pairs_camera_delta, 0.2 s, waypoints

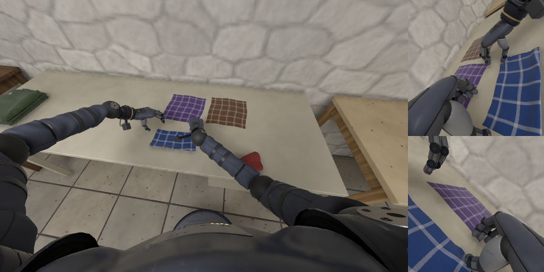R -63 -41 798, -6 25 97, -16 -96 24, 36, tips 15 23 124, 21 73 126, 4 74 125, -13 74 121, -28 77 109. L -264 -60 744, 13 49 86, -82 54 -18, 71, tips 15 -4 124, 21 -90 126, 4 -90 126, -13 -91 121, -27 -92 108. Base. Head -5 55. Camera 1453, 0 -57 -82

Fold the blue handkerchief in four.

R: position x=+1 y=+4 z=-3 rotation rx=-0.1 ry=+0.1 rz=+0.0 grip=+7 thumb thumb_x=+0 thumb_y=-7 thumb_z=+1 index index_x=+0 index_y=+0 index_z=+0 middle middle_x=+0 middle_y=+0 middle_z=+0 ring ring_x=+0 ring_y=+0 ring_z=+0 little little_x=+0 little_y=+0 little_z=+0 | L: position x=+2 y=+3 z=-4 rotation rx=-0.5 ry=+2.3 rz=+5.1 grip=+6 thumb thumb_x=+0 thumb_y=+4 thumb_z=+0 index index_x=+0 index_y=-3 index_z=+0 middle middle_x=+0 middle_y=-3 middle_z=+0 ring ring_x=+0 ring_y=-3 ring_z=+0 little little_x=+0 little_y=-2 little_z=-1 | base forward=+0 left=+0 turn_left=+0.0
